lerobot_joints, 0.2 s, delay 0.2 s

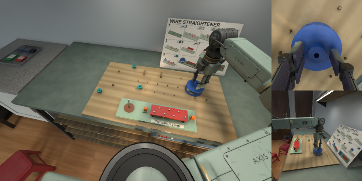R joints 68 99 -88 90 -81 92 82, 739 -216 838, 0 0 -100, 87 50 0, 44. Torso joints 591. Base. Camera 231 16 1315, 62 13 -77, 21 -98 0
{"j1.pos": 68.0, "j2.pos": 98.8, "j3.pos": -88.1, "j4.pos": 89.6, "j5.pos": -81.4, "j6.pos": 91.9, "j7.pos": 81.8, "grip.pos": 37, "t1.pos": 591.1, "forward.pos": 0.0, "left.pos": 0.0, "turn_left.pos": 0.0}

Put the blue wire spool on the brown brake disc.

{"j1.pos": 68.0, "j2.pos": 98.5, "j3.pos": -88.5, "j4.pos": 89.8, "j5.pos": -81.7, "j6.pos": 91.6, "j7.pos": 82.0, "grip.pos": 20, "t1.pos": 591.1, "forward.pos": -0.1, "left.pos": -0.3, "turn_left.pos": 0.0}
